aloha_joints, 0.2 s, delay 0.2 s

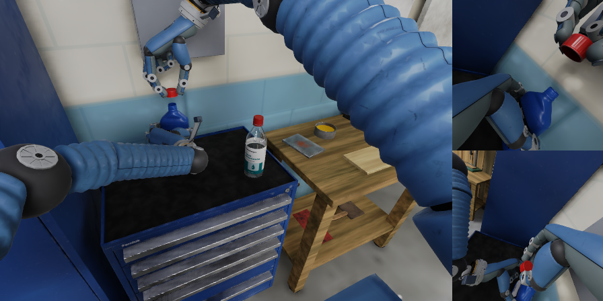R joints 119 -1 -8 33 -135 80 97, 869 -162 1283, 0 0 -100, 26 97 0, 28, tips 26 45 198, 41 98 199, 11 101 200, -19 69 90. L joints 87 -16 51 50 27 67 17, 962 -172 1070, 84 -45 -30, -47 -88 0, 108, tips 24 -8 198, 41 -142 200, 11 -142 200, -19 -65 96. Torso joints 382. Camera 108 -38 1563, 75 -32 -58, -39 -92 0
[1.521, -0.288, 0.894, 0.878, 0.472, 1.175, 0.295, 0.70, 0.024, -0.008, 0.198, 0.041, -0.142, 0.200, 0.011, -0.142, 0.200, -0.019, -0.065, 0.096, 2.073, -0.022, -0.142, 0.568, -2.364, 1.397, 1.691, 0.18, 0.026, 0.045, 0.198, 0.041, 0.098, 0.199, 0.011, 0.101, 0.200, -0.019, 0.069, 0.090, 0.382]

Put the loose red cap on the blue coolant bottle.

[1.621, -0.220, 0.913, 1.175, 0.478, 1.347, 0.374, 0.61, 0.028, -0.030, 0.198, 0.041, -0.132, 0.200, 0.011, -0.129, 0.199, -0.019, -0.067, 0.091, 2.079, -0.023, -0.142, 0.578, -2.364, 1.393, 1.688, 0.09, 0.027, 0.067, 0.192, 0.041, 0.090, 0.197, 0.010, 0.089, 0.196, -0.019, 0.069, 0.089, 0.383]
